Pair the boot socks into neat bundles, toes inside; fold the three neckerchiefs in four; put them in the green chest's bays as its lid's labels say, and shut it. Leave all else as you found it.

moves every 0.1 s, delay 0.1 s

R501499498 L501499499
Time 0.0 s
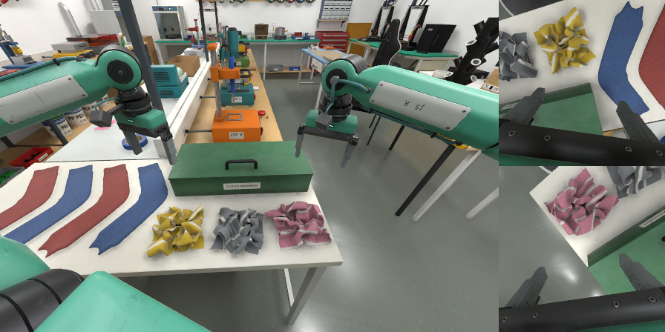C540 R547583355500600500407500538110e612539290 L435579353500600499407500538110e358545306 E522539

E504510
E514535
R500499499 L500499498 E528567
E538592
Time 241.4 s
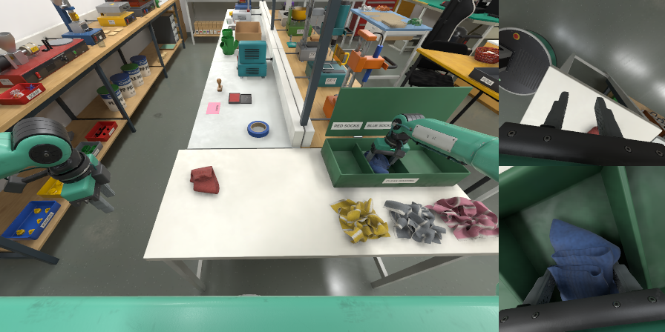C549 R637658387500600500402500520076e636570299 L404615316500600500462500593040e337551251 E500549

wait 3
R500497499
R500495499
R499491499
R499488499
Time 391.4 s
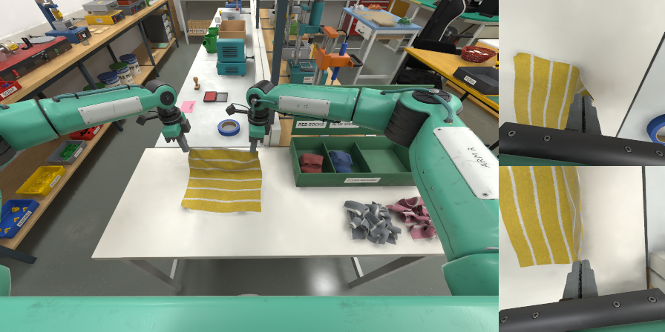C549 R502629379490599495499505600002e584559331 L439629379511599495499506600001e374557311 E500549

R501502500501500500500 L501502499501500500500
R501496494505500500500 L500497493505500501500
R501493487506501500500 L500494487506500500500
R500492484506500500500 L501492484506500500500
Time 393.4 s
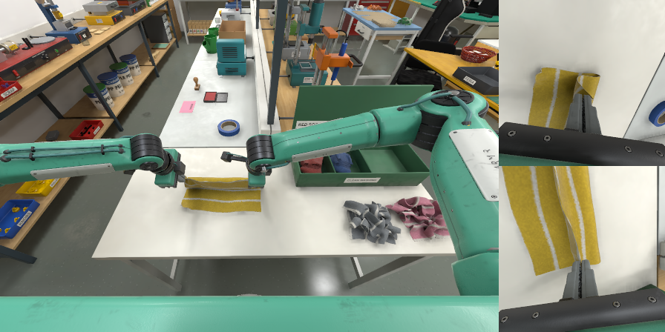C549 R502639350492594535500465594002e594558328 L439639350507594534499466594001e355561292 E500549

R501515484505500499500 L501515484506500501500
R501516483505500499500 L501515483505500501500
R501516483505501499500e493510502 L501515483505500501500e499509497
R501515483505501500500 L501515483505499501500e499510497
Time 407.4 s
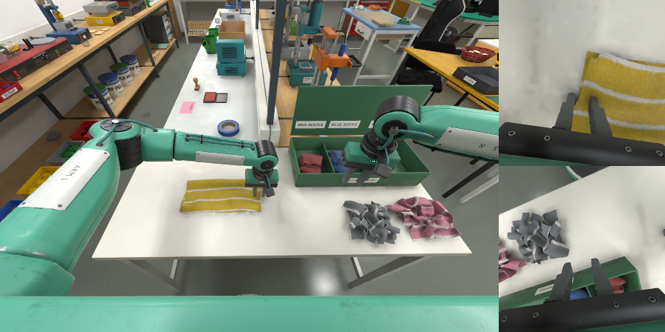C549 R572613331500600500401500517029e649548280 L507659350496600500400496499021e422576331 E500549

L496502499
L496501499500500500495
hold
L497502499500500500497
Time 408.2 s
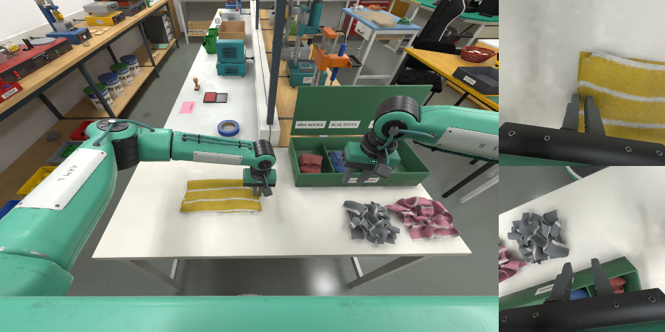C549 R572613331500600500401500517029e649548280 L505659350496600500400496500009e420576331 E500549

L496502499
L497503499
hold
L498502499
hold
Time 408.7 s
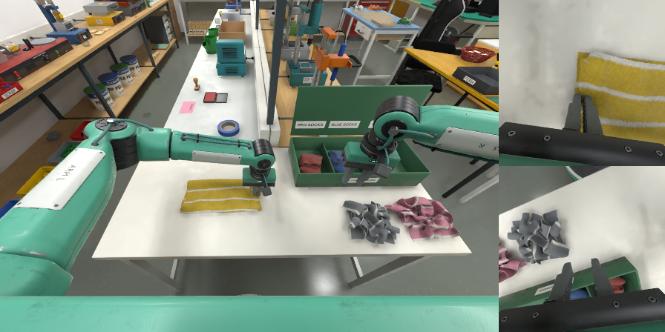C549 R572614331500600500401500517029e649548280 L505659350496600500400496500004e420575331 E500549

hold
hold
L499502499
L499501499
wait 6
L499502499
hold
hold
hold
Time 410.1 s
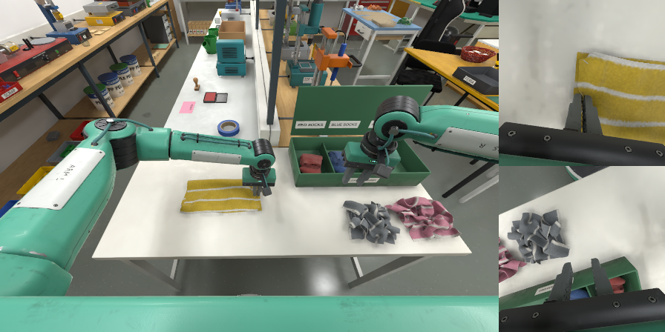C549 R572613331500600500401500517029e649548280 L505658350496600500400496500003e420575331 E500549

hold
hold
hold
L499501499
hold
hold
L499502498
hold
hold
hold
hold
hold
L499501499
hold
L499502499
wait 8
L499501498
hold
L499502499
hold
hold
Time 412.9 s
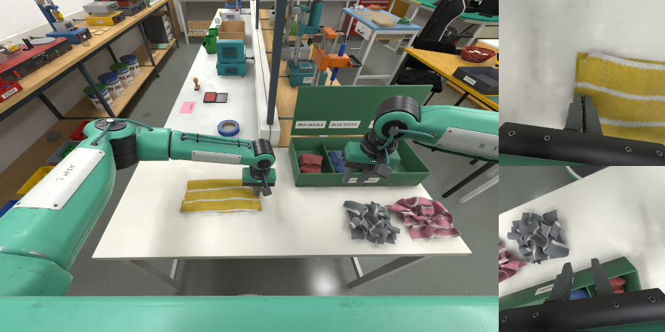C549 R572613331500600500401500517029e649548280 L505658350496600500400496500003e420575331 E500549

hold
hold
hold
L499501499
hold
hold
hold
L499502498
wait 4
L499499499500500499505
L499499499500500498510
L499498499500500497500
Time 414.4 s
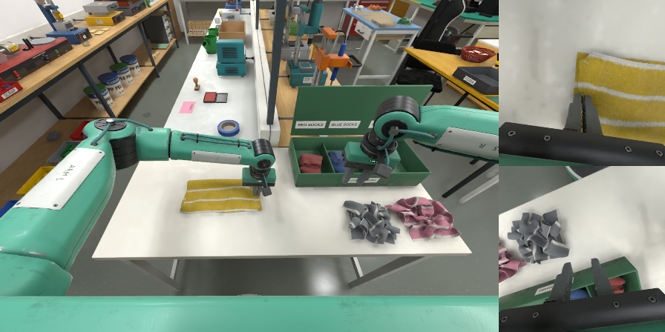C549 R572613331500600500401500517029e649548280 L505658350496600500400496500003e419575331 E500549

L499496499500500497518
L498495499
L497496498500500499525
L496497498
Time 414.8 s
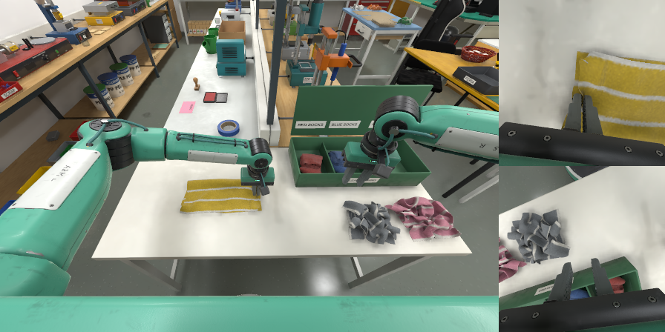C549 R572613331500600500401500517029e649548280 L504657350499600500400499500024e417575330 E500549

L495498499500500500508
L495498500
L496498499
L497499499
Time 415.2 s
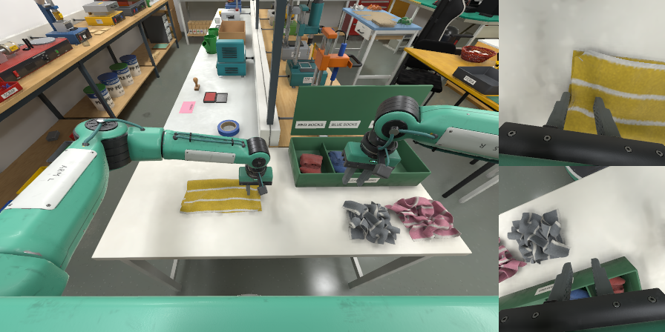C549 R572613331500600500401500517029e649548280 L503656350499600500400499500036e415575330 E500549

hold
hold
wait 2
L499501499
L499502499500500501500
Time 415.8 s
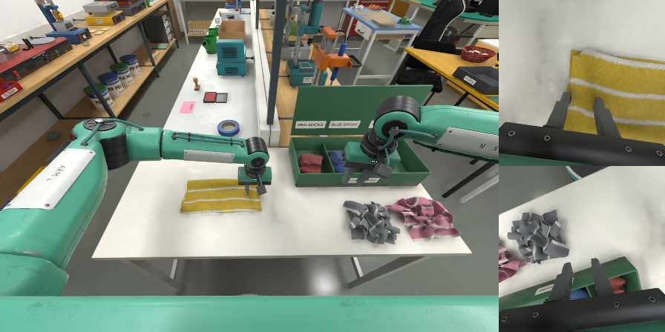C549 R572613331500600500401500517029e649548280 L502656350499600500400499500036e415575330 E500549

L499503499500500502500
L499503499
hold
hold
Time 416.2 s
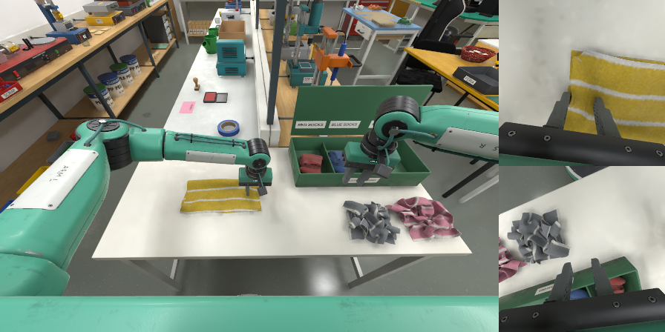C549 R572613331500600500401500517029e649548280 L502658350498600500400498500036e416575330 E500549

hold
hold
L499500499
L499501499
L499502499
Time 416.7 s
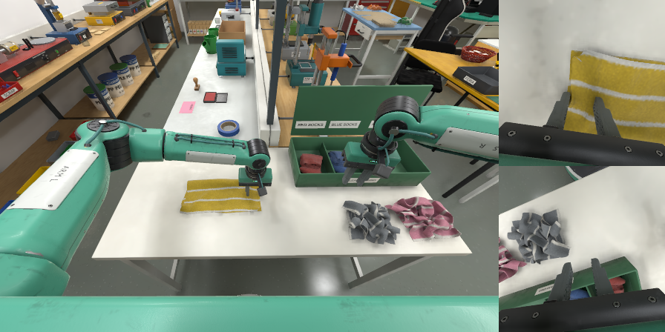C549 R572613331500600500401500517029e649548280 L502658350498600500400498500036e416576330 E500549

L499503499
L499503499
L499503499
L499503499
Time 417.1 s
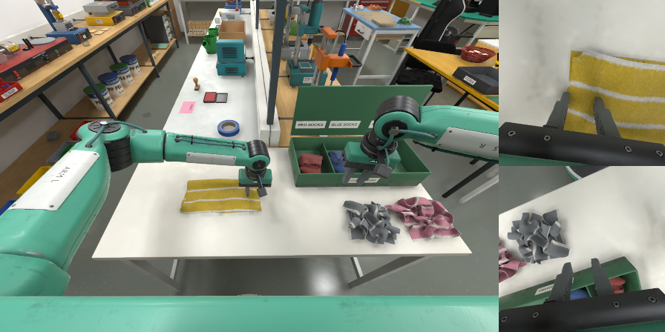C549 R572613331500600500401500517029e649548280 L502659350498600500400498500036e416576330 E500549

hold
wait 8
L498502499500500501495
hold
L497502499501500500497
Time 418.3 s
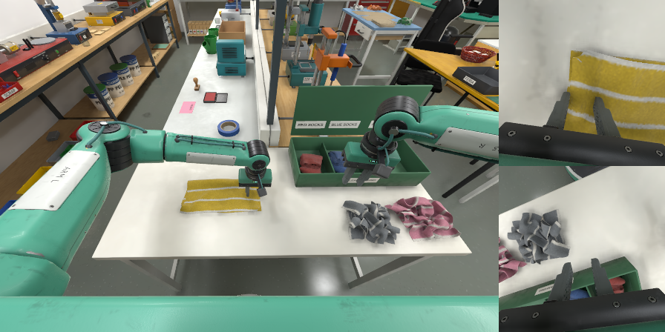C549 R572614331500600500401500517029e649548280 L502659350498600500400498500031e416576330 E500549

L496502499
L495503498500500501495
L495503498
L496503499500500501497
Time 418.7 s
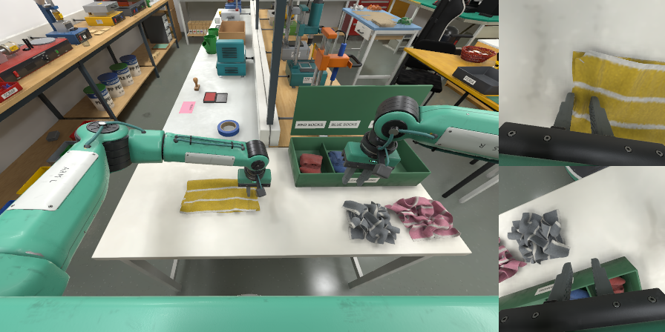C549 R572613331500600500401500517029e649548280 L501659350498600500400498500024e415576330 E500549

L496503499
L496502499500500500497
L495503499
L495503499500500501495
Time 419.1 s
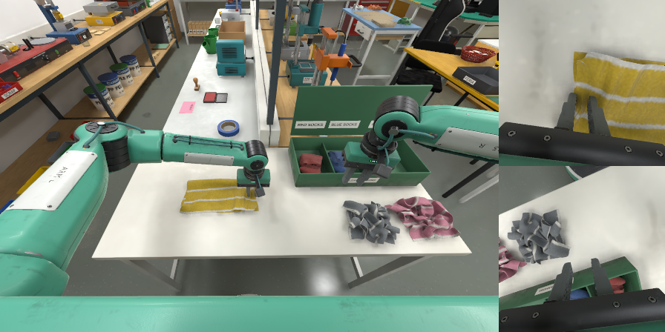C549 R572613331500600500401500517029e649548280 L500659350498600500400498500018e414576330 E500549

hold
L496502498500500500497
L496503498
L496503499500501501497
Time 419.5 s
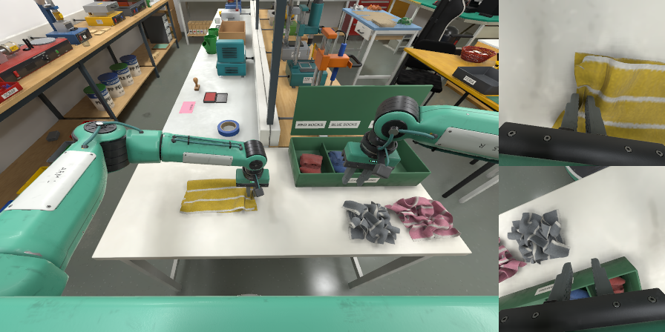C549 R572614331500600500401500517029e649548280 L499659350498600500400498499011e413576330 E500549

L495503499
L496503499500500500497
hold
L497503499500500500504
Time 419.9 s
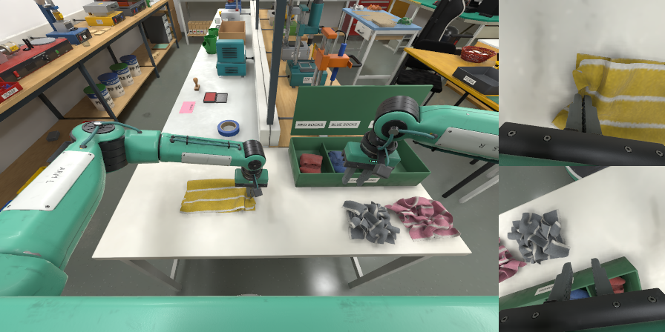C549 R572613331500600500401500517029e649548280 L499659350498600500400498500002e413576330 E500549

hold
L497503498500500501495
hold
hold
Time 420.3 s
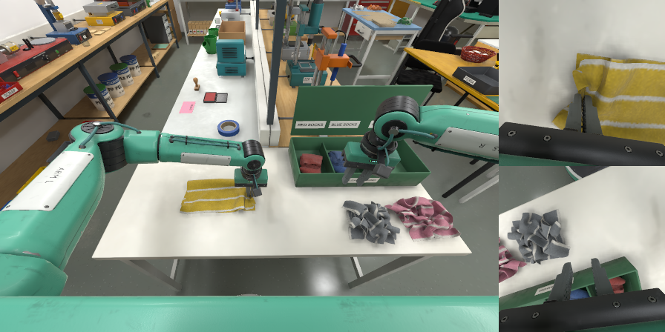C549 R572613331500600500401500517029e649548280 L499659350498600500400498500002e413576330 E500549

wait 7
L498497499500500499500
L497495499
L497490499501499499500
L497486499501499498500
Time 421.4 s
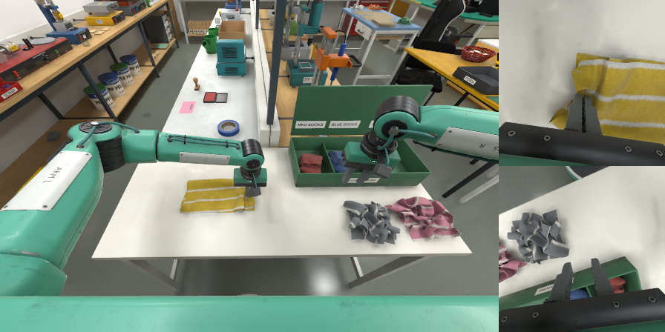C549 R572613331500600500401500517029e649548280 L498659350498600500400498500002e412576329 E500549

L495484499
L492485499
L490485499
L489484499
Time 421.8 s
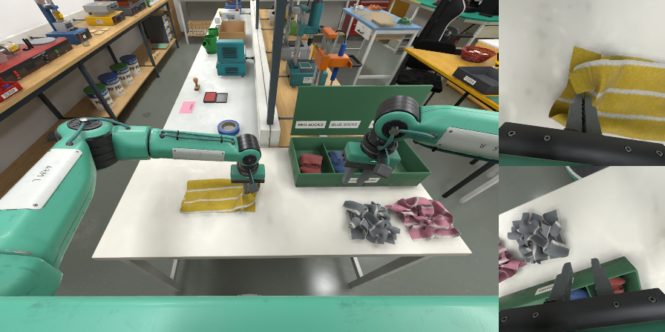C549 R572613331500600500401500517029e649548280 L496652350500600501400500499002e407572329 E500549

L488484499
L489486499
L491489498
L494493499
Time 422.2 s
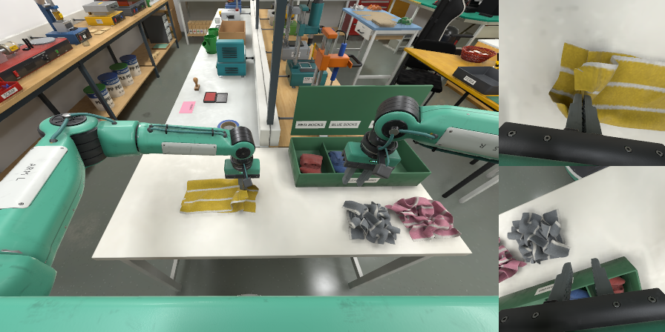C549 R572613331500600500401500517029e649548280 L492646350500600500400500499002e403569328 E500549

L497496499
hold
hold
hold
hold
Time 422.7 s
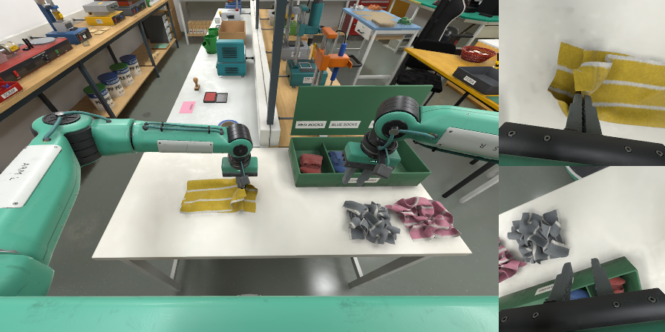C549 R572613331500600500401500517029e649548280 L490644350500600500400500499002e402569327 E500549

hold
L500502499500500504500e510495504
L501504499500500507500
L505506499500501509500
L507509499500501509500
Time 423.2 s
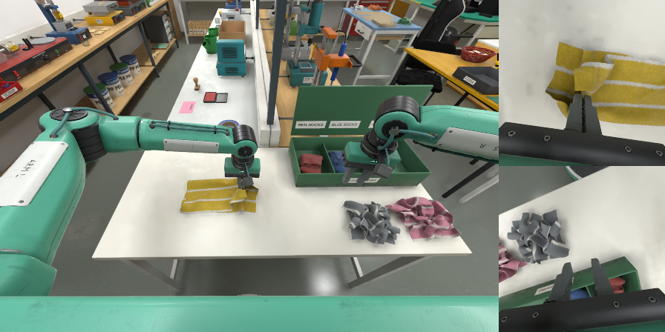C549 R572613331500600500401500517029e649548280 L492646349491600500400491500002e408567330 E500549

L509511499500500509500
L510512499500500509500
L509511499500500509500
L508510499500500508500
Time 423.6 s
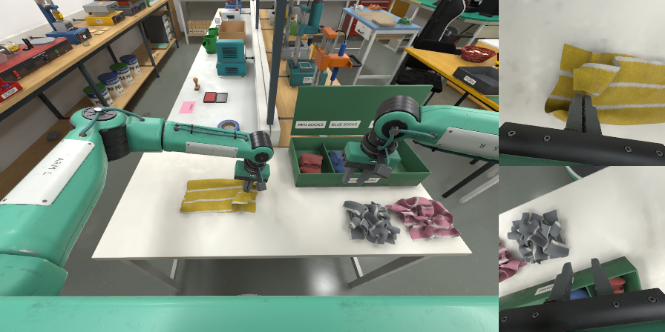C549 R572613331500600500401500517029e649548280 L495651349479598500402479500002e418568332 E500549

L507508500500500508500
L506507500500500508500
L506507499501500507500
L506506499501500507500
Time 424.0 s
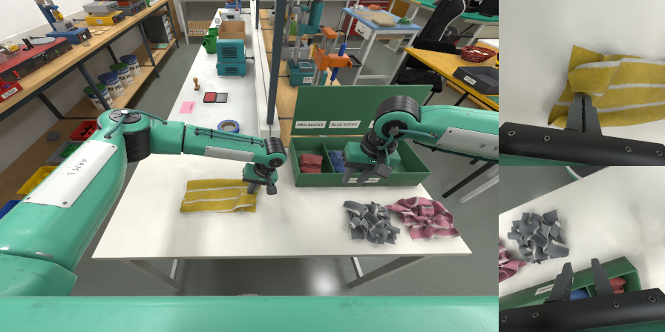C549 R572613331500600500401500517029e649548280 L499655350468595499405468500002e429570333 E500549

L504504499500500508500
L502502499500500508500
L500501499
hold
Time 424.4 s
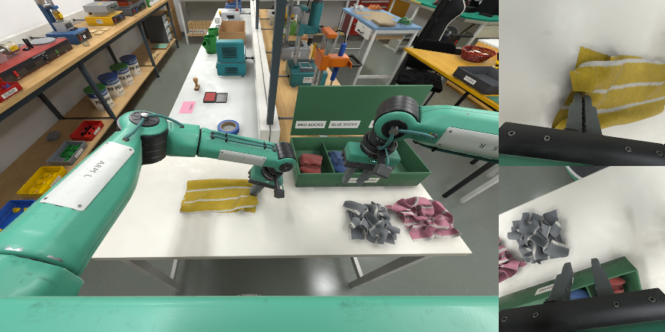C549 R572613331500600500401500517029e649548280 L501657350458591500409458500002e438572333 E500549

hold
hold
L500499499500500500510
hold
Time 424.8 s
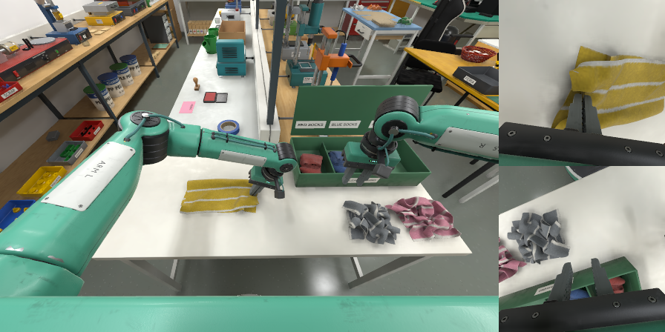C549 R572613331500600500401500517029e649548280 L501657350458591500409458500012e439572333 E500549

L500498499
L500498499500500500506
L501498499
L502498499
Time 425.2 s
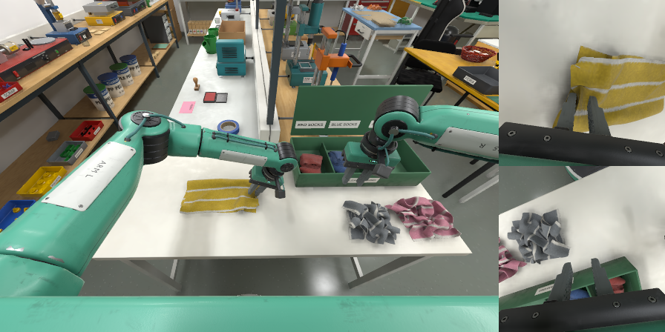C549 R572613331500600500401500517029e649548280 L501656350458591500409458500018e439572333 E500549

L503498499
L505499499
L508499499
L509499499
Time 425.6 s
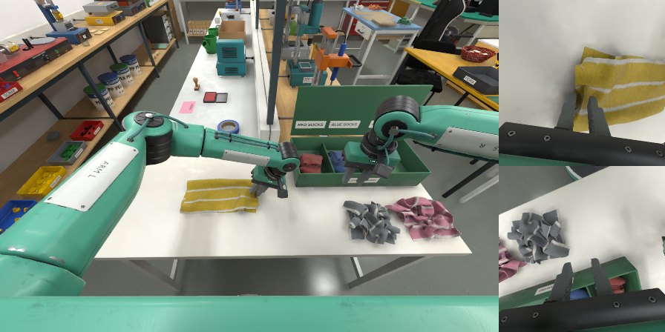C549 R572613331500600500401500517029e649548280 L504656350458591499409458500018e441572332 E500549

L510498499
L510498499e513499499
L509498499
L508498499
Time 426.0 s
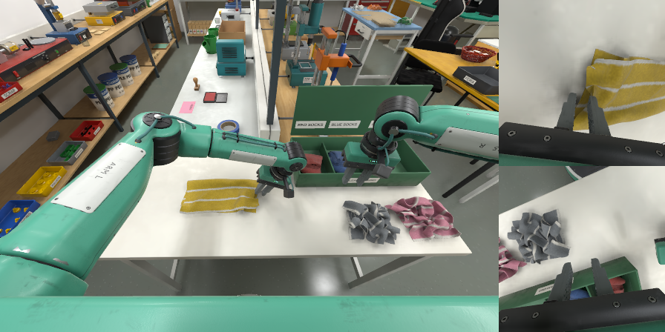C549 R572614331500600500401500517029e649548280 L508656350458591500409458500018e446572332 E500549

L507495499500500498500
L505491499500500497500
L504485499501500496500
L504481499501500496500
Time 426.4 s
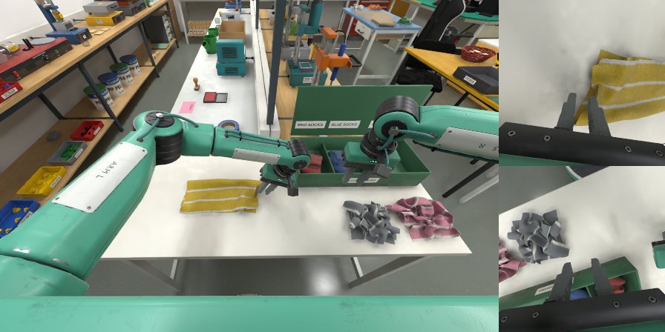C549 R572614331500600500401500517029e649548280 L511652350461592500408461500018e446571332 E500549

L504479499500500496500
L502478499500500496503
L498477499500500495500e487488502
L493476498500500494504e480487502
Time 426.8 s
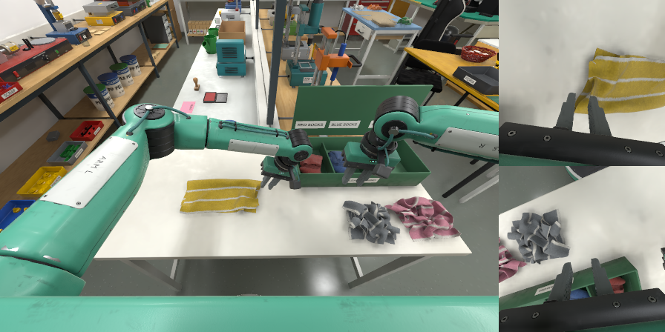C549 R572614331500600500401500517029e648548280 L512643350467594500406467500021e442566333 E500549

L487474498500500493500e475485502
L482473497500500493500
L478471497500500493500
L474471497499500493500
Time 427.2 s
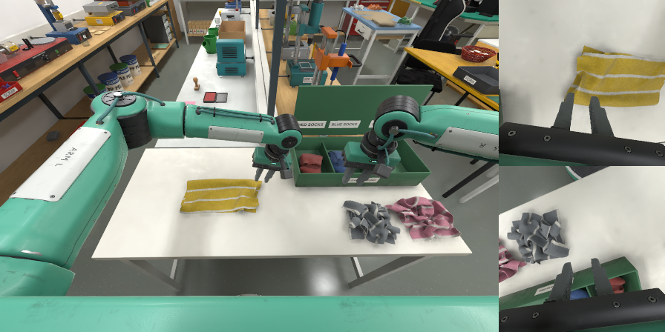C549 R572613331500600500401500517029e649548280 L507633349476597500403476500024e432561334 E500549

L471474498499500493500
L470477497500500493504
L470481497500500493500
L470485497500500494500
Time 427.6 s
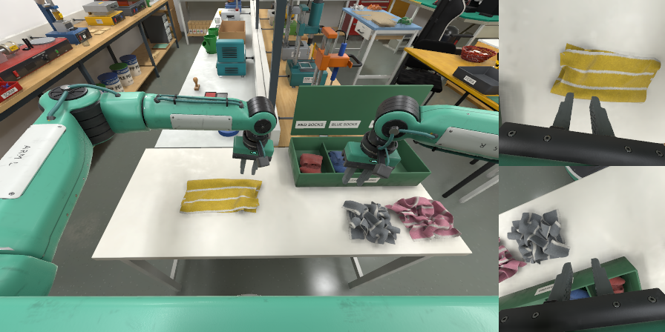C549 R572613331500600500401500517029e649548280 L495622349487599500401487500028e414556331 E500549

L469489497500500496500e466496489
L466493497e468496488
L462494497500500499500e465495485
L458495496499500499500
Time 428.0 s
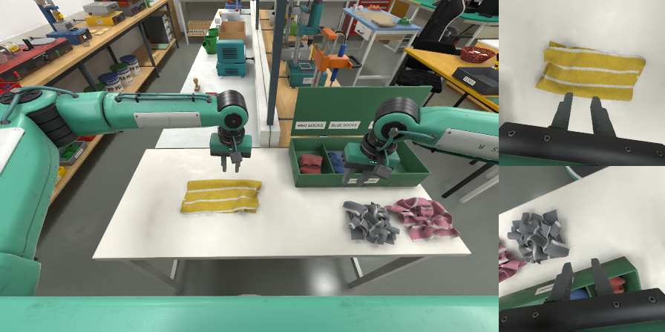C549 R572614331500600500401500517029e649548280 L479618348492600500400492500028e393554324 E500549

L455494496500500499500
L452495495500499499500
L451495495500500499500
L450495495500500499500e460497469
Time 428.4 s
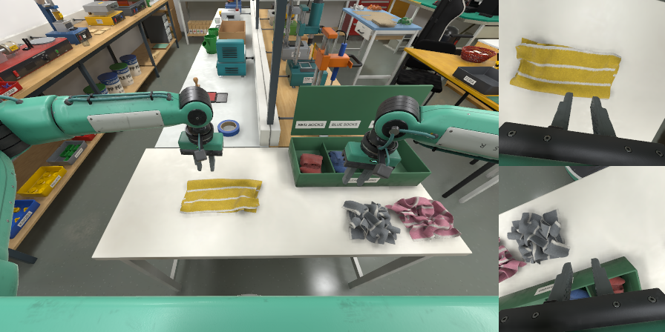C549 R572613331500600500401500517029e649548279 L459616346494600500400494500028e375554313 E500549

L451495496500500499500
L451495496500500499500
L453497495499500499500
L456497496499500499500
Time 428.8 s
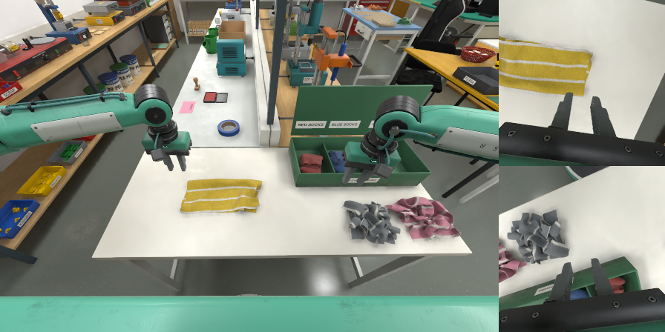C549 R572613331500600500401500517029e649548280 L440614345496600500400496500028e363553302 E500549

L460497496500500499500
L465497496500500499500
L470498497500500499500e485499477
L476498497
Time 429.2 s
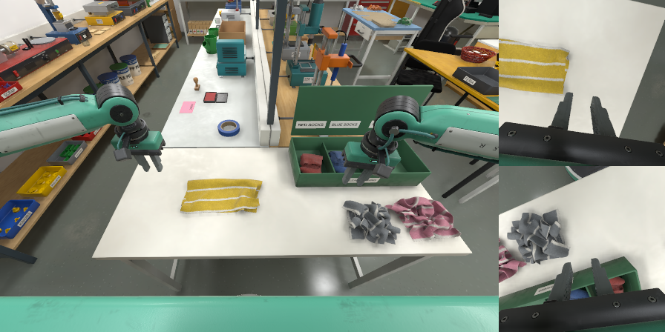C549 R572613331500600500401500517029e649548280 L422614344499600500400499500028e350554286 E500549

L483498498500500499500
L490498499
L495499499
hold
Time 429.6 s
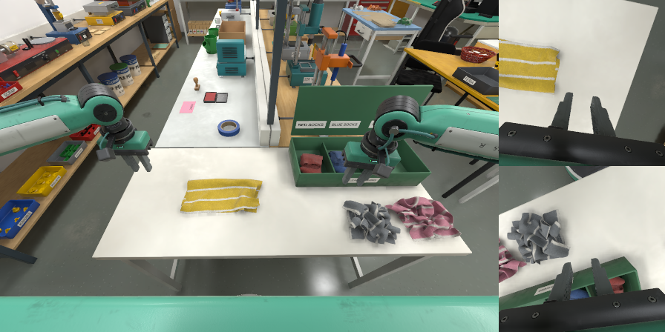C549 R572613331500600500401500517029e649548280 L417613343500600500400500500028e348555281 E500549

hold
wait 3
L501499499
L502499499
hold
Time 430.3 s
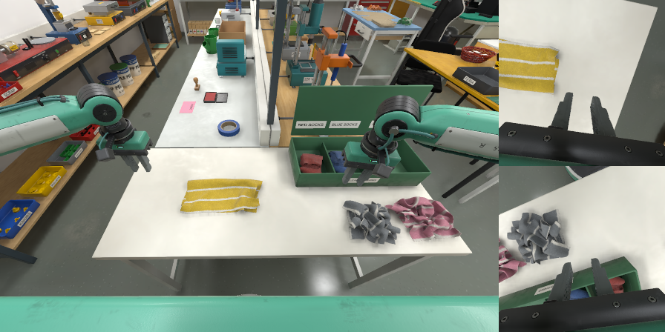C549 R572613331500600500401500517029e649548280 L417613343499600500400499500028e348554281 E500549

hold
hold
R496500500500499500503
R490501501500498500506
